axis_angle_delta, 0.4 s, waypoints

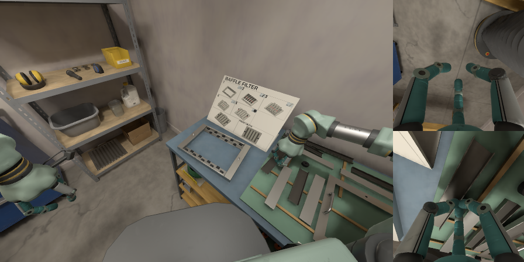R 388 -474 889, -2 4 -100, -87 -50 0, 0, tips 0 -7 145, 4 5 145, -6 5 144. L 332 361 1004, 0 0 -100, -17 -99 0, 34, tips 0 25 147, 22 -12 146, -21 -12 147. Base. Camera 106 -15 1429, 72 -13 -68, -18 -98 0

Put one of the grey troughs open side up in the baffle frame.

right position: -0.2 0.4 3.1; rotation: -0.33 0.94 -0.03 0.5; gripper: 3.8; thumb: 0.0 2.7 -2.0; index: -3.2 -2.2 -3.4; middle: 3.2 -2.0 -3.0
left position: 0.0 -0.1 0.0; gripper: 3.4; thumb: 0.0 0.0 0.0; index: 0.0 0.0 0.1; middle: 0.0 0.0 0.0
base: 0.0 0.0 0.0
